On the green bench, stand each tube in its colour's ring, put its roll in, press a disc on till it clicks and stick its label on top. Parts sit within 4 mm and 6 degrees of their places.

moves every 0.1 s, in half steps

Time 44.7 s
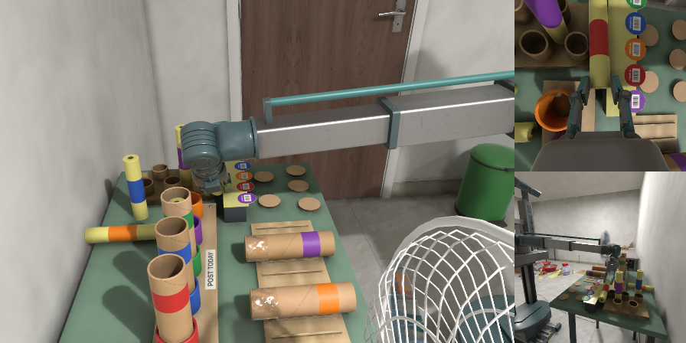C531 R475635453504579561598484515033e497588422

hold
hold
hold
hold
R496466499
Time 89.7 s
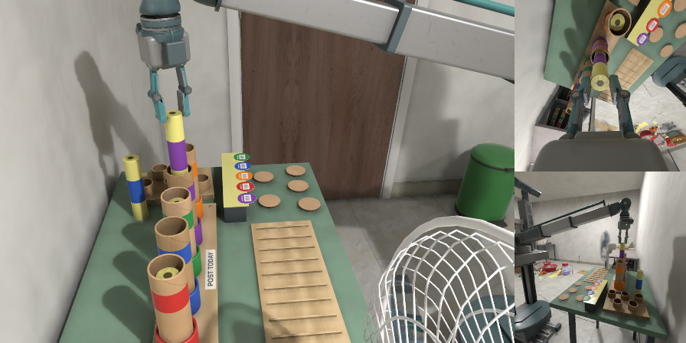C531 R461575419501600500581499558032e485524423

R500612500
R500604500502500502500
R500590500
R502572500
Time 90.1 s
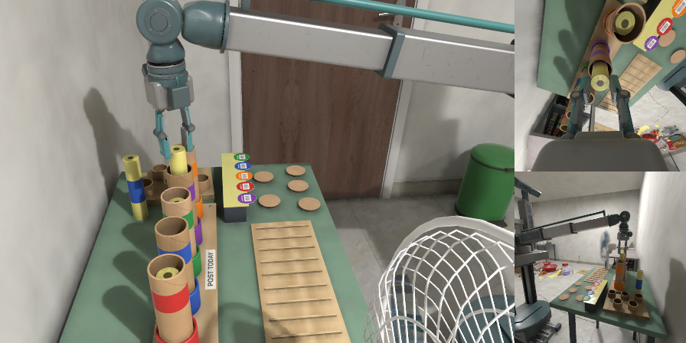C531 R461592419500600500581500558032e486539422

R500554500500500500511
R500532500
R500514500
hold
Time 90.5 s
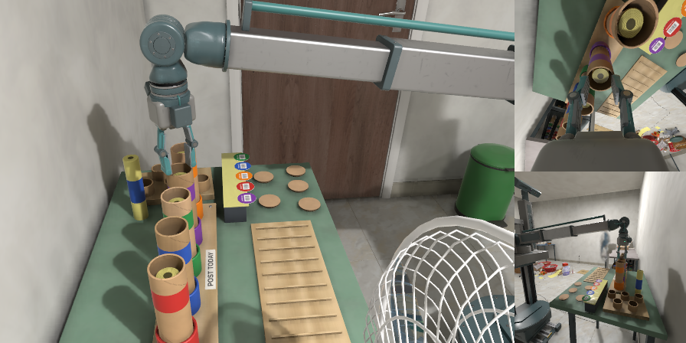C531 R461599419500600500581500558043e486545422

hold
hold
R485474514504494503500
R466450528507488507511
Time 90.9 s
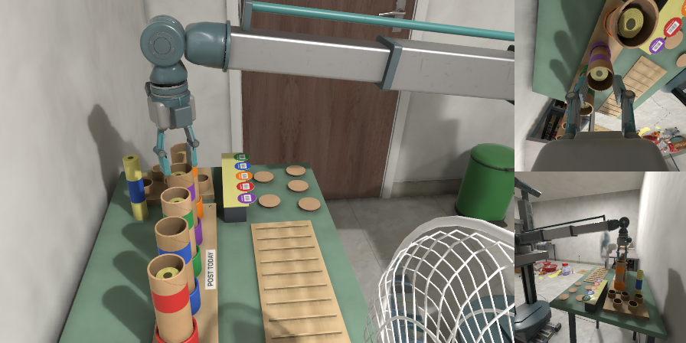C531 R461599420500600500581500559043e486545422

R437444554510480512500
R413458574514476515500
R399482587516472515500
R394500592518470515500
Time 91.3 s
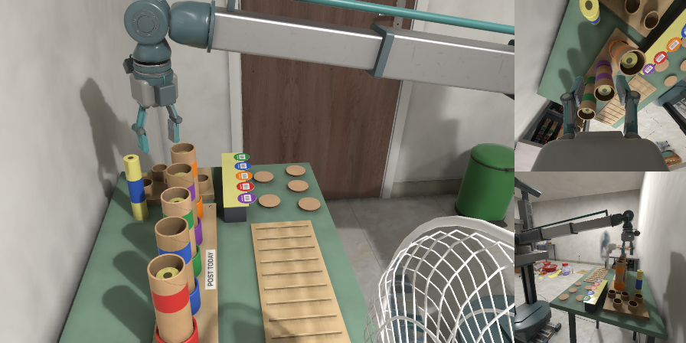C531 R449591430493600507573501568054e478538428

R396518589515470517500
R406532580515472517500
R425546564514476515500
R449550544512480512500
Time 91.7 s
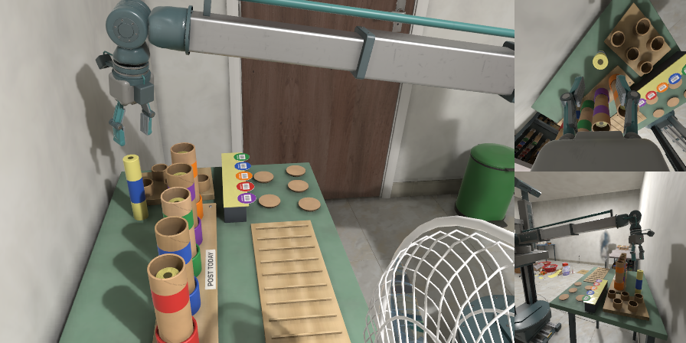C531 R433595443482598513561501579054e468543437

R473540524
hold
hold
R500500500
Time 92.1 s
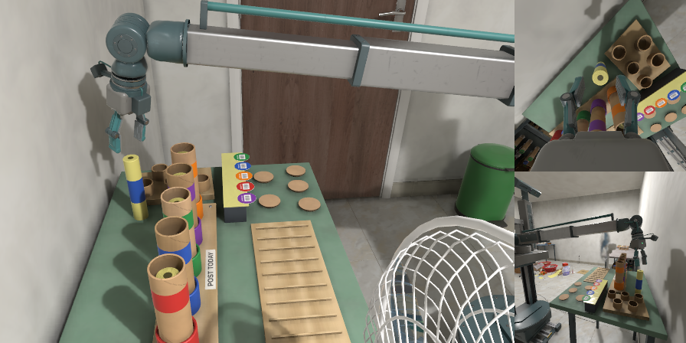C531 R430600446478597515557500582054e467548439

hold
hold
R500526500
R500548500
